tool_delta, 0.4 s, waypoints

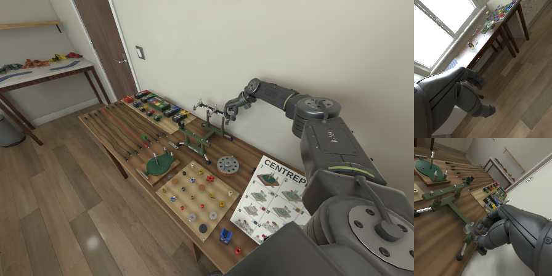R 118 463 647, -2 100 1, -86 -2 50, 11, tips 12 27 104, 19 51 104, 4 50 105, -9 36 47, -18 35 43. L -800 431 -72, 0 100 -1, 82 0 57, 44, tips 12 -11 105, 20 -67 105, 6 -68 105, -8 -34 55, -18 -33 50. Base. Head -30 43. Camera 1479, 0 68 73, 100 0 0

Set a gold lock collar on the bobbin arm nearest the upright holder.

R500500470500500500510t500495500i501505501m501507500r500499507l501498506 L500500500500500500501t500500500i500500500m500500500r500500500l500500500 B500500500 E500500
